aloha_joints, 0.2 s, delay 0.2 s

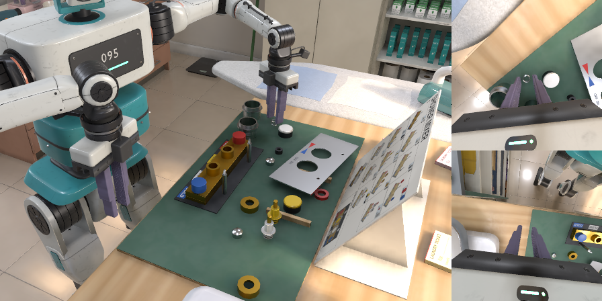R joints 110 52 -95 120 -74 94 -124, 374 -204 172, 0 0 -100, -20 98 0, 26. L joints 98 97 -105 118 86 -84 -87, 316 462 37, -1 0 -100, 95 -31 0, 32. Torso joints 391. Base. Camera 944 -594 762, -50 65 -57, 79 62 0
[1.702, 1.695, -1.824, 2.058, 1.501, -1.474, -1.521, 0.25, 1.927, 0.912, -1.650, 2.097, -1.283, 1.637, -2.159, 0.21, 0.391, 0.000, 0.000, 0.000]

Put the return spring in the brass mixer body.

[1.683, 1.692, -1.839, 2.055, 1.488, -1.442, -1.520, 0.25, 1.927, 0.912, -1.650, 2.097, -1.283, 1.637, -2.159, 0.21, 0.391, 0.000, 0.000, 0.000]
